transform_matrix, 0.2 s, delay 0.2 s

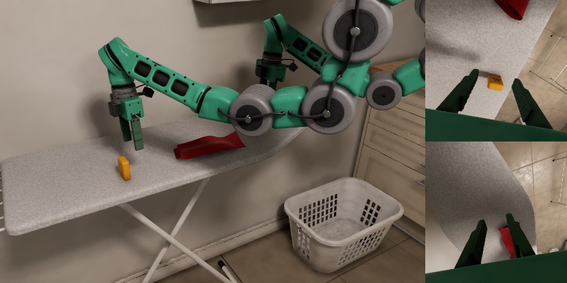R 394 -18 992, 1 11 -99, -95 32 3, 40. L 487 453 974, -9 0 -100, -98 15 9, 70. Base. Camera -310 908 1453, 64 -61 -47, -69 -72 0
right matrix: -0.319 -0.948 0.011 0.394 -0.941 0.318 0.112 -0.018 -0.110 0.025 -0.994 0.992; gripper: 0.040
left matrix: -0.147 -0.985 -0.092 0.487 -0.989 0.148 -0.005 0.453 0.018 0.090 -0.996 0.974; gripper: 0.070
base: 0.000 0.000 0.000

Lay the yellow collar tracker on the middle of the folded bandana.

right matrix: -0.258 -0.959 0.118 0.382 -0.961 0.267 0.068 -0.033 -0.097 -0.096 -0.991 1.004
left matrix: -0.190 -0.982 0.001 0.482 -0.982 0.190 0.000 0.496 0.000 -0.001 -1.000 0.974
